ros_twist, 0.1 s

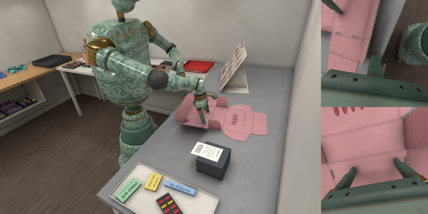R 513 -28 17, 21 0 -98, 0 -100 0, 107. L 342 166 35, 32 -30 -90, -94 1 -34, 0. Base. Camera 691 -937 671, -39 76 -52, 92 38 -13

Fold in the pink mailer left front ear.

right_twist: {linear: {x: 0.000, y: 0.000, z: 0.000}, angular: {x: 0.00, y: 0.00, z: 0.00}}
right_gripper: {position: 0.108}
left_twist: {linear: {x: 0.095, y: 0.002, z: 0.036}, angular: {x: -0.09, y: -0.02, z: -0.08}}
left_gripper: {position: 0.000}
cmd_vel: {linear: {x: 0.000, y: 0.000}, angular: {z: 0.00}}
